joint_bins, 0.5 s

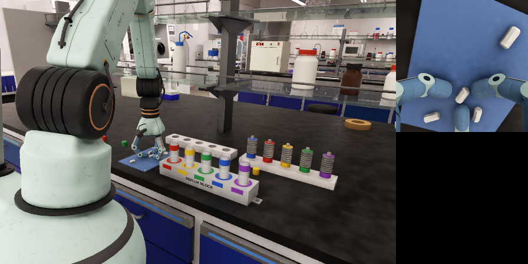R joints -25 29 121 -10 22 -45, 352 180 823, 0 0 -100, 18 98 0, 26, tips 0 -21 133, 18 10 133, -18 10 132. Torso joints 260. Base. Camera -284 -437 1205, 79 53 -31, 56 -83 2

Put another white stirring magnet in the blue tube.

128 129 127 128 127 128 30 128 132 128 125 126 128 131 126 128 128 128 128 128
